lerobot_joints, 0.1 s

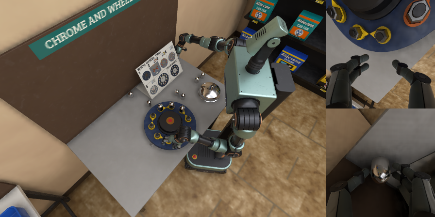R joints 13 50 46 68 -62 -148, 462 -642 31, 33 11 -94, -31 95 0, 52, tips 0 -35 145, 12 34 147, -12 34 147. L joints -12 5 127 4 -94 -12, 414 250 116, 34 0 -94, -91 25 -33, 52, tips 0 35 146, 12 -34 146, -12 -34 146. Torso joints 803. Base. Camera 409 649 1292, 6 -50 -87, -99 -12 0
{"right_j1.pos": 13.3, "right_j2.pos": 49.7, "right_j3.pos": 45.9, "right_j4.pos": 68.0, "right_j5.pos": -62.4, "right_j6.pos": -148.1, "right_grip.pos": 41, "right_thumb_x.pos": 0.0, "right_thumb_y.pos": -34.8, "right_thumb_z.pos": 145.4, "right_index_x.pos": 11.5, "right_index_y.pos": 33.9, "right_index_z.pos": 146.9, "right_middle_x.pos": -11.5, "right_middle_y.pos": 34.1, "right_middle_z.pos": 146.9, "left_j1.pos": -12.2, "left_j2.pos": 4.6, "left_j3.pos": 126.6, "left_j4.pos": 3.8, "left_j5.pos": -94.0, "left_j6.pos": -11.8, "left_grip.pos": 41, "left_thumb_x.pos": 0.0, "left_thumb_y.pos": 35.0, "left_thumb_z.pos": 145.7, "left_index_x.pos": 11.5, "left_index_y.pos": -34.0, "left_index_z.pos": 146.5, "left_middle_x.pos": -11.5, "left_middle_y.pos": -34.4, "left_middle_z.pos": 146.4, "t1.pos": 803.4, "forward.pos": 0.0, "left.pos": 0.0, "turn_left.pos": 0.0}

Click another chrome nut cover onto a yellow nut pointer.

{"right_j1.pos": 14.1, "right_j2.pos": 49.2, "right_j3.pos": 44.7, "right_j4.pos": 67.6, "right_j5.pos": -62.3, "right_j6.pos": -148.8, "right_grip.pos": 30, "right_thumb_x.pos": 0.0, "right_thumb_y.pos": -27.8, "right_thumb_z.pos": 144.4, "right_index_x.pos": 11.5, "right_index_y.pos": 27.9, "right_index_z.pos": 145.9, "right_middle_x.pos": -11.5, "right_middle_y.pos": 28.1, "right_middle_z.pos": 145.9, "left_j1.pos": -12.3, "left_j2.pos": 4.6, "left_j3.pos": 126.6, "left_j4.pos": 3.7, "left_j5.pos": -94.0, "left_j6.pos": -11.8, "left_grip.pos": 42, "left_thumb_x.pos": 0.0, "left_thumb_y.pos": 34.4, "left_thumb_z.pos": 145.7, "left_index_x.pos": 11.5, "left_index_y.pos": -34.4, "left_index_z.pos": 146.5, "left_middle_x.pos": -11.5, "left_middle_y.pos": -34.3, "left_middle_z.pos": 146.4, "t1.pos": 803.4, "forward.pos": 0.0, "left.pos": -0.1, "turn_left.pos": 0.0}
